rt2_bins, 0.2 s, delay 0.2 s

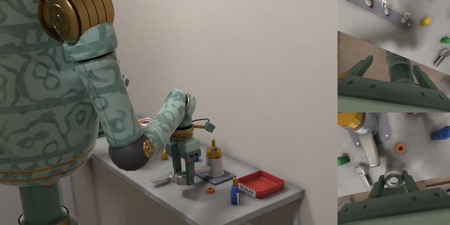R 361 -144 53, 0 0 -100, -18 -98 0, 49. L 358 171 128, 0 0 -100, 0 -100 0, 110. Base. Camera -538 -1107 669, 63 71 -31, 73 -68 -7

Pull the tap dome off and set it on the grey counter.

0 128 128 120 128 128 128 165 128 128 128 128 128 128 0 128 128 128
